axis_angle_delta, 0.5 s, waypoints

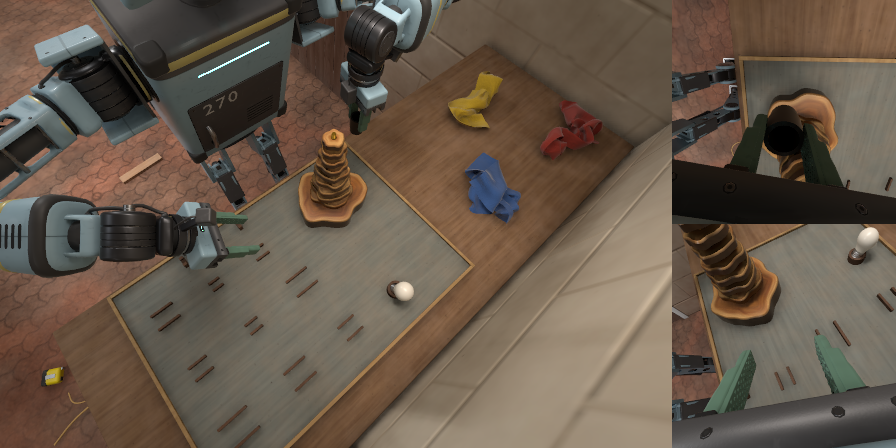R 423 -194 204, 17 69 -71, 97 -24 0, 62. L 353 166 223, 0 0 -100, 98 -21 0, 35. Base. Camera 706 -228 794, -29 29 -91, 64 76 4

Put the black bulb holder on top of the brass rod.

right position: 0.0 0.0 0.0
left position: 0.8 -3.0 11.3; rotation: 0.01 0.10 0.99 1.9; gripper: 0.0
base: 0.0 0.0 0.0
